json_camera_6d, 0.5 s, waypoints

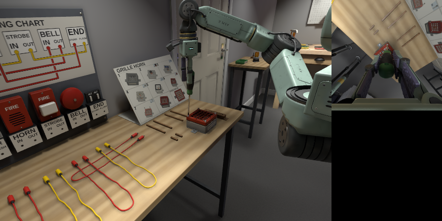R 92 -134 751, 6 90 43, -14 -42 90, 31. Base. Camera 449, -6 -90 -44
{"arm": {"position": [0.092, -0.134, 0.751], "rotation": [-0.989, 0.110, -0.098, -0.136, -0.424, 0.895], "gripper": 0.031}, "base": [0.000, 0.000, 0.000]}

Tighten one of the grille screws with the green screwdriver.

{"arm": {"position": [0.096, -0.135, 0.753], "rotation": [-0.262, 0.430, -0.864, -0.963, -0.063, 0.261], "gripper": 0.022}, "base": [0.000, 0.000, 0.000]}
